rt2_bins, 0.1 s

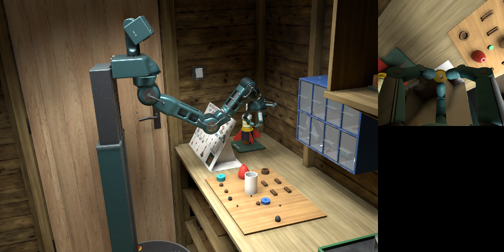R 622 73 1021, -1 1 -100, -84 -55 0, 23, tips 0 -21 136, 17 10 136, -17 10 136. Base. Camera 139 -1608 1627, 7 94 -32, 99 -9 -5

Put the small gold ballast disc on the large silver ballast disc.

0 131 141 133 128 128 134 241 128 128 128 128 128 128 128 128 128 128 128 128
